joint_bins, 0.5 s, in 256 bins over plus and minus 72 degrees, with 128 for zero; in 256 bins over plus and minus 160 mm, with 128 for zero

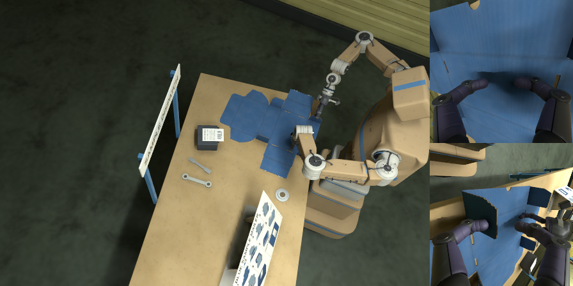R joints 84 46 -100 120 -38 2 71, 328 -78 874, 1 69 -72, 2 72 69, 40, tips 0 -29 130, 0 28 130. L joints 86 21 -100 92 -56 2 70, 396 59 816, 0 -40 -92, 1 92 -40, 40, tips 0 29 130, 0 -28 131. Torso joints 460. Base. Camera 557 1094 2525, 13 -43 -89, -92 -38 6

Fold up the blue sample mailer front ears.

119 114 126 119 134 120 126 79 128 128 128 128 128 128 128 128 128 128 128 128 128 93 128 128 128 128 128 128 128 128 128 128
